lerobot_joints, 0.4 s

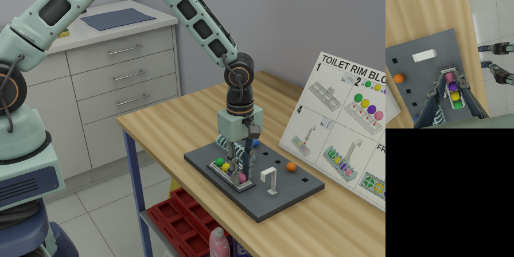R joints -2 49 -21 101 27 36 51, 519 -122 55, 0 0 -100, -100 -8 0, 26. Torso joints 434. Base. Camera 53 -860 693, 36 79 -50, 89 -45 -7
{"j1.pos": -1.6, "j2.pos": 48.8, "j3.pos": -20.6, "j4.pos": 100.5, "j5.pos": 26.8, "j6.pos": 35.5, "j7.pos": 50.5, "grip.pos": 19, "t1.pos": 434.2, "forward.pos": 0.0, "left.pos": 0.0, "turn_left.pos": 0.0}

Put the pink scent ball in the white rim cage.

{"j1.pos": -1.6, "j2.pos": 48.8, "j3.pos": -20.6, "j4.pos": 100.5, "j5.pos": 26.8, "j6.pos": 35.5, "j7.pos": 50.5, "grip.pos": 41, "t1.pos": 434.2, "forward.pos": 0.0, "left.pos": 0.0, "turn_left.pos": 0.0}
